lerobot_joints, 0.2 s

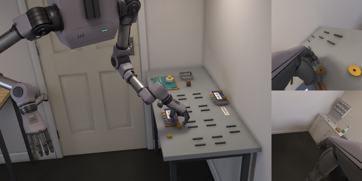R joints -49 58 135 5 -47 54, 304 -370 1028, 0 0 -100, 100 0 0, 96, tips 15 -12 123, 26 105 124, 5 106 125, -16 106 122, -40 102 103. L joints -25 -3 95 -39 -51 69, 293 328 832, 0 0 -100, -63 -78 0, 33, tips 15 -24 124, 23 -72 125, 5 -71 125, -11 -40 66, -27 -38 59. Torso joints 707. Base. Camera 1332 -520 1709, -78 45 -45, 53 84 -8
{"right_j1.pos": -48.7, "right_j2.pos": 57.7, "right_j3.pos": 134.7, "right_j4.pos": 4.9, "right_j5.pos": -47.1, "right_j6.pos": 54.2, "right_grip.pos": 100, "right_thumb_x.pos": 15.0, "right_thumb_y.pos": -12.1, "right_thumb_z.pos": 123.1, "right_index_x.pos": 25.9, "right_index_y.pos": 105.4, "right_index_z.pos": 124.4, "right_middle_x.pos": 5.0, "right_middle_y.pos": 106.3, "right_middle_z.pos": 125.3, "right_ring_x.pos": -16.1, "right_ring_y.pos": 106.2, "right_ring_z.pos": 121.7, "right_little_x.pos": -39.7, "right_little_y.pos": 102.0, "right_little_z.pos": 103.2, "left_j1.pos": -24.9, "left_j2.pos": -2.7, "left_j3.pos": 95.3, "left_j4.pos": -39.2, "left_j5.pos": -51.3, "left_j6.pos": 69.3, "left_grip.pos": 34, "left_thumb_x.pos": 15.3, "left_thumb_y.pos": -23.7, "left_thumb_z.pos": 124.0, "left_index_x.pos": 22.7, "left_index_y.pos": -71.8, "left_index_z.pos": 125.2, "left_middle_x.pos": 5.0, "left_middle_y.pos": -71.4, "left_middle_z.pos": 124.7, "left_ring_x.pos": -11.3, "left_ring_y.pos": -39.9, "left_ring_z.pos": 65.9, "left_little_x.pos": -27.1, "left_little_y.pos": -37.7, "left_little_z.pos": 59.0, "t1.pos": 706.7, "forward.pos": 0.0, "left.pos": 0.0, "turn_left.pos": 0.0}

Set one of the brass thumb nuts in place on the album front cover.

{"right_j1.pos": -48.8, "right_j2.pos": 57.7, "right_j3.pos": 134.6, "right_j4.pos": 4.9, "right_j5.pos": -47.0, "right_j6.pos": 54.3, "right_grip.pos": 100, "right_thumb_x.pos": 15.0, "right_thumb_y.pos": -12.0, "right_thumb_z.pos": 123.1, "right_index_x.pos": 25.9, "right_index_y.pos": 105.4, "right_index_z.pos": 124.4, "right_middle_x.pos": 5.0, "right_middle_y.pos": 106.3, "right_middle_z.pos": 125.3, "right_ring_x.pos": -16.1, "right_ring_y.pos": 106.2, "right_ring_z.pos": 121.8, "right_little_x.pos": -39.7, "right_little_y.pos": 102.0, "right_little_z.pos": 103.2, "left_j1.pos": -25.1, "left_j2.pos": -2.7, "left_j3.pos": 95.4, "left_j4.pos": -39.2, "left_j5.pos": -51.2, "left_j6.pos": 69.4, "left_grip.pos": 36, "left_thumb_x.pos": 15.4, "left_thumb_y.pos": -22.0, "left_thumb_z.pos": 124.0, "left_index_x.pos": 22.9, "left_index_y.pos": -71.1, "left_index_z.pos": 125.1, "left_middle_x.pos": 5.0, "left_middle_y.pos": -71.5, "left_middle_z.pos": 125.6, "left_ring_x.pos": -11.3, "left_ring_y.pos": -39.9, "left_ring_z.pos": 66.6, "left_little_x.pos": -27.4, "left_little_y.pos": -37.8, "left_little_z.pos": 59.3, "t1.pos": 706.7, "forward.pos": 0.1, "left.pos": 0.0, "turn_left.pos": 0.0}
